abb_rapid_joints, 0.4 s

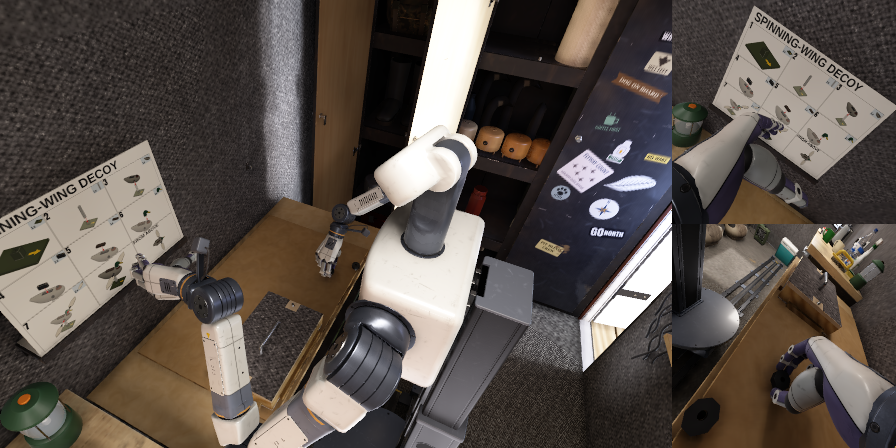R joints 32 72 -74 90 121 -45 -99, 369 -364 792, 0 0 -100, 7 100 0, 26, tips 15 26 124, 24 67 125, 6 67 125, -10 40 66, -22 39 59. L joints 26 21 -14 135 13 -79 96, 559 135 1221, 60 -72 -36, -77 -64 -3, 96, tips 15 12 123, 21 -106 124, 4 -106 125, -13 -107 122, -28 -104 102. Torso joints 790. Base. Camera 16 535 1841, 27 -71 -65, -91 -41 7
T_ROB_R: MoveAbsJ [32.3,72.3,-73.5,89.8,120.6,-45.3,-98.6], vmax, fine, tool0;
T_ROB_R: g_MoveTo 26.5;
T_ROB_R: Set_thumb [15.3,25.8,124.4];
T_ROB_R: Set_index [23.5,67.0,125.3];
T_ROB_R: Set_middle [6.2,67.4,125.4];
T_ROB_R: Set_ring [-9.8,40.2,65.8];
T_ROB_R: Set_little [-21.6,39.3,59.4];
T_ROB_L: MoveAbsJ [26.0,21.0,-13.9,135.1,13.2,-79.4,95.9], vmax, fine, tool0;
T_ROB_L: g_MoveTo 96.0;
T_ROB_L: Set_thumb [15.0,12.0,123.1];
T_ROB_L: Set_index [21.1,-105.6,124.2];
T_ROB_L: Set_middle [4.0,-106.2,125.3];
T_ROB_L: Set_ring [-12.6,-106.9,121.5];
T_ROB_L: Set_little [-28.2,-104.4,102.2];
Set_torso [790.3];
Set_base [0.0,0.0,0.0];

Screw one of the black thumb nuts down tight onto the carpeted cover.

T_ROB_R: MoveAbsJ [33.7,74.8,-73.2,94.0,118.4,-45.6,-95.5], vmax, fine, tool0;
T_ROB_R: g_MoveTo 9.4;
T_ROB_R: Set_thumb [16.3,38.7,121.4];
T_ROB_R: Set_index [22.5,61.8,124.3];
T_ROB_R: Set_middle [6.2,60.8,123.2];
T_ROB_R: Set_ring [-9.7,40.1,60.4];
T_ROB_R: Set_little [-20.5,39.3,56.0];
T_ROB_L: MoveAbsJ [25.9,21.1,-13.9,135.2,13.2,-79.4,95.9], vmax, fine, tool0;
